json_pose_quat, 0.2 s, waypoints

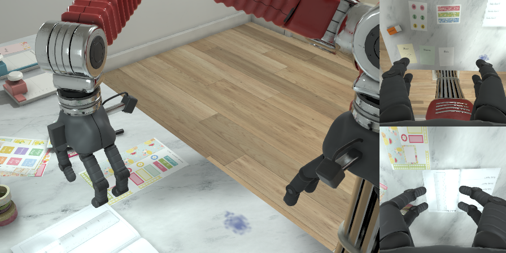R 621 -285 855, 1 1 -100, -3 100 1, 61, tips 18 -38 140, 18 39 140, -18 39 140, -18 -39 140. L 470 71 956, 0 0 -100, 0 -100 0, 126, tips 18 74 147, 18 -74 147, -18 -74 147, -18 74 147. Camera 850 235 1352, -52 -63 -57, -77 64 0
{"right": {"position": [0.621, -0.285, 0.855], "rotation": [0.006, -0.014, 1.000, 0.006], "gripper": 0.061, "thumb": [0.018, -0.038, 0.140], "index": [0.018, 0.039, 0.140], "middle": [-0.018, 0.039, 0.140], "ring": [-0.018, -0.039, 0.140]}, "left": {"position": [0.470, 0.071, 0.956], "rotation": [0.000, 1.000, 0.000, -0.001], "gripper": 0.126, "thumb": [0.018, 0.074, 0.147], "index": [0.018, -0.074, 0.147], "middle": [-0.018, -0.074, 0.147], "ring": [-0.018, 0.074, 0.147]}}

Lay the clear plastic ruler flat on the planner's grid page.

{"right": {"position": [0.602, -0.284, 0.868], "rotation": [0.002, -0.014, 1.000, 0.005], "gripper": 0.067, "thumb": [0.018, -0.042, 0.146], "index": [0.018, 0.043, 0.146], "middle": [-0.018, 0.043, 0.146], "ring": [-0.018, -0.043, 0.146]}, "left": {"position": [0.471, 0.071, 0.956], "rotation": [0.000, 1.000, 0.000, 0.000]}}
